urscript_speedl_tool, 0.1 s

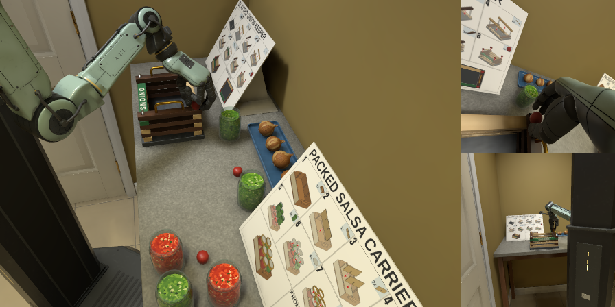R -93 575 847, -1 100 1, 96 1 -28, 30, tips 20 33 148, 31 81 150, 8 81 150, -13 48 78. Base. Camera 711, 1 68 73, 100 -2 0

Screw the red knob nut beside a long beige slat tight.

speedl(in_tool([0.000, 0.000, 0.000, -0.02, 0.03, -1.33]), a=5)
rq_move(201)
set_thumb([0.003, 0.055, -0.012])
set_index([0.000, -0.017, -0.010])
set_middle([0.003, -0.021, -0.007])
set_ring([0.000, 0.000, 0.000])
set_base([0.000, 0.000, 0.00])
